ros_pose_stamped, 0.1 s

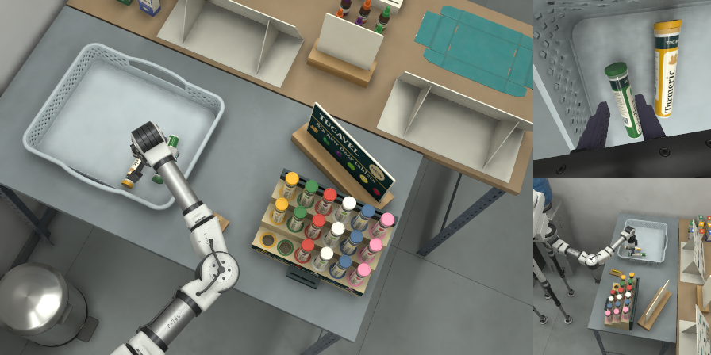R 851 41 929, 14 -1 -99, 11 99 0, 35. Base. Camera 244 -262 2494, 37 1 -93, 19 -98 7
pose: {position: {x: 0.8514, y: 0.0411, z: 0.9294}, orientation: {x: 0.053, y: 0.996, z: -0.003, w: 0.071}}
gripper: {position: 0.0350}
base: {forward: 0.0000, left: 0.0000, turn_left: 0.000}

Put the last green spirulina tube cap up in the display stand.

pose: {position: {x: 0.8533, y: 0.0423, z: 0.9011}, orientation: {x: 0.041, y: 0.997, z: -0.002, w: 0.071}}
base: {forward: 0.0001, left: 0.0000, turn_left: 0.000}
